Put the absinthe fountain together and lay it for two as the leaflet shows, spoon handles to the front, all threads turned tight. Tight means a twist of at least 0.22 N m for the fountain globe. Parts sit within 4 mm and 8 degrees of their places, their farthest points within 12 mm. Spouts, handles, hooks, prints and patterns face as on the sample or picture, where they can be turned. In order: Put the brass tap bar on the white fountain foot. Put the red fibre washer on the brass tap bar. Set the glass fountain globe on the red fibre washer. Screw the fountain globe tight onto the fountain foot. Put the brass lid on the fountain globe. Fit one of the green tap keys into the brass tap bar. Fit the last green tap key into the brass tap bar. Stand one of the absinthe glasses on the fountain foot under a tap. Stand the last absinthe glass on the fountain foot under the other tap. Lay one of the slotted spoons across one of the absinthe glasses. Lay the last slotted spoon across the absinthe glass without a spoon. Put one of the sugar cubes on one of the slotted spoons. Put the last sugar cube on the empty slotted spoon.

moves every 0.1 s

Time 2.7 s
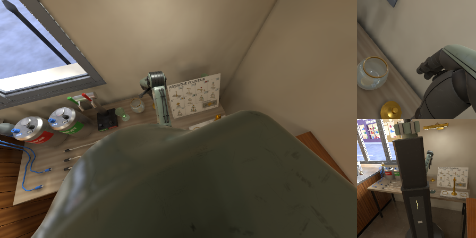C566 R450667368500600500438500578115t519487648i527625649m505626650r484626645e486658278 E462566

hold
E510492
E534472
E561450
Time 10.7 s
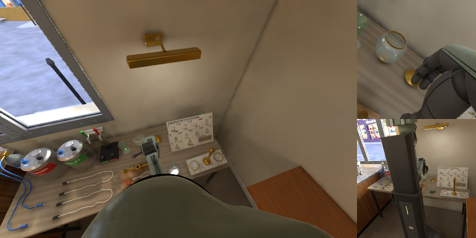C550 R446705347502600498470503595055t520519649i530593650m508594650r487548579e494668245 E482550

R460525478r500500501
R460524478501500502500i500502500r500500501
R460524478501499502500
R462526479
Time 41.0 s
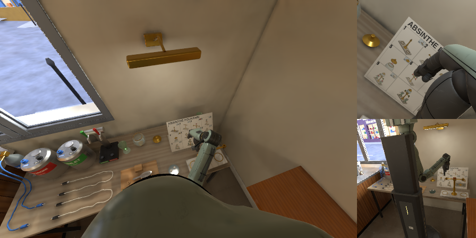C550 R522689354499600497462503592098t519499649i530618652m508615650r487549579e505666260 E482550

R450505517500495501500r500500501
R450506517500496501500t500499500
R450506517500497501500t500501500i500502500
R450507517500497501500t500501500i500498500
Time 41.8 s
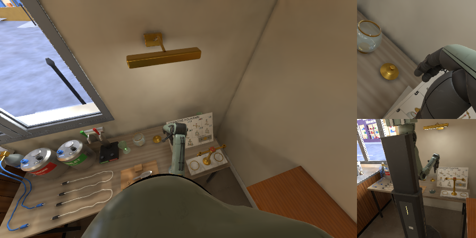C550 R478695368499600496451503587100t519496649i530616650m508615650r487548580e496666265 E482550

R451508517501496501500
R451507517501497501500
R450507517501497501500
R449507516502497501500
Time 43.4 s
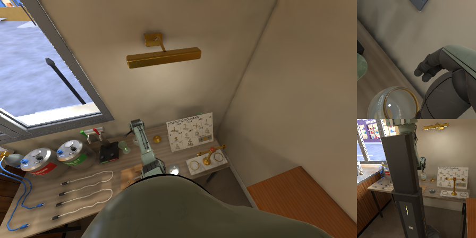C550 R408715389500600500439501579100t519496649i530616650m508616650r487548580e469651292 E482550

hold
R501500500
hold
Rt500501500i500498500m500498500
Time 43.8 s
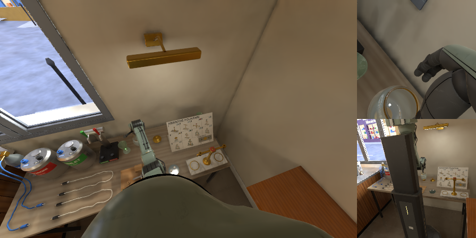C550 R408715389500600500439500579100t519496649i530616650m508615650r487548580e470652292 E482550

R500505500t501500500i500499500m500499500
R500511500t500507501i500496501m500496500r500500498
R500516500t500501500i500498500m500498500r500500499
R500517501t500501500
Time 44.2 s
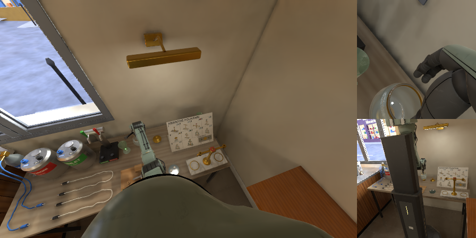C550 R408720389500600500439500579093t520500649i530612650m508612650r487548579e470651293 E482550

R500515500t500509500i500495500m500495500r500500499
R500512500t500499499i500501500m500501500r500500501
R500510500t500498499i500502500m500502500
R500507500
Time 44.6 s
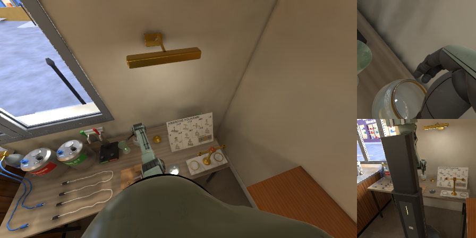C550 R408725390500600500439500579093t519500649i530612650m508613650r487548580e469650294 E482550

R500504500
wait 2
Rt500503500i500499500m500498500
Rt500507500i500495500m500495500
Rm500495500
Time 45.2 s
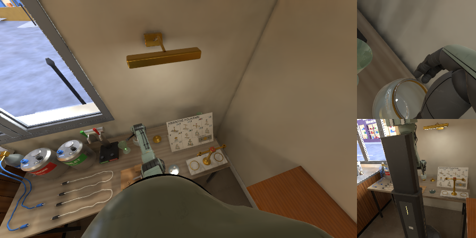C550 R408726390500600500439500579089t520503648i530611650m508611650r487548580e469650294 E482550

Rt500506500i500495500m500495500
Rt500506500i500495500m500495500
Rt500505500i500495500m500495500
Rt500500501i500495500m500495500
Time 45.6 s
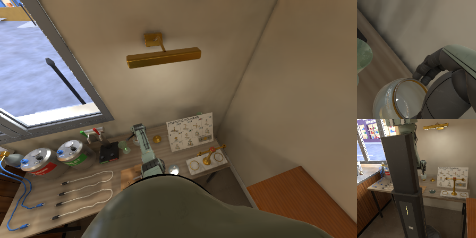C550 R408726390500600500439500579076t520509648i530604650m508604650r487548580e469650294 E482550

R500500500t500499500i500495500m500495500
Ri501500500m500501500
Rt500512500i500497500m500497500r500500499
Rt501523499i499492500m500491499r500500496
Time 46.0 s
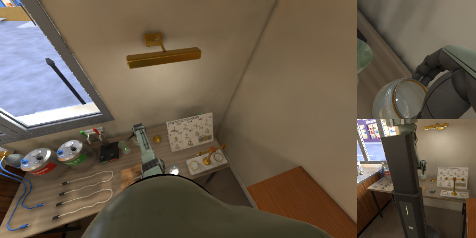C550 R408726390500600500439500579074t520509649i531602650m508603650r487548580e469650294 E482550

Rt502530497i499486499m500485498
Ri499486499r500500496
Rt501529496i499484499m500484497r500500497
Rr500500497
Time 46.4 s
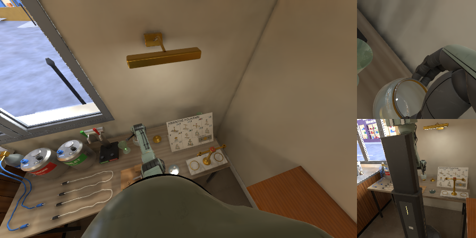C550 R408726389500600500439500579071t520511649i531601650m508602650r487549574e469650294 E482550

Rr500501497
hold
R500499500r500501497
R500493500
